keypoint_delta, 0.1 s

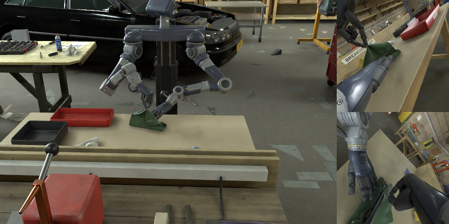R -134 792 1770, -6 98 -20, 96 0 -29, 0, tips 15 40 123, 16 54 124, 7 45 63, -11 43 56, -22 42 51. L -83 944 1863, -28 94 -21, 63 34 70, 30, tips 55 -104 75, 27 -143 97, 4 -154 101, -18 -145 98, -39 -123 85. Base. Camera 1744, 0 43 90, 100 1 0

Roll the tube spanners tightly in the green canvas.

R500500500t503524489i505477488m500499501r500500500l500500500 L500502500502501503496498497t500500500m500500500r500500500l500500500 B500500500
